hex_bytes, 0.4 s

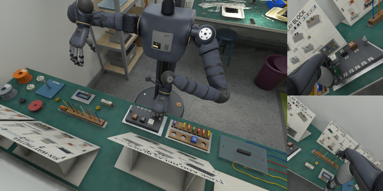R -286 470 616, 0 100 0, -37 0 -93, 96, tips 15 -12 123, 21 106 124, 4 106 125, -13 107 122, -28 104 102. L 61 737 441, -1 100 -1, 37 1 93, 11, tips 15 -30 124, 15 -67 124, 7 -45 62, -10 -43 56, -22 -42 51. Base. Camera 796, -1 79 62, 100 2 0

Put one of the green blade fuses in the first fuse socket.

80080080080080080000080080080080080080080080080080080080080080080080B8057C8800800800FFF80D7FD7FC8008008008008008008018037F4800800800800800800
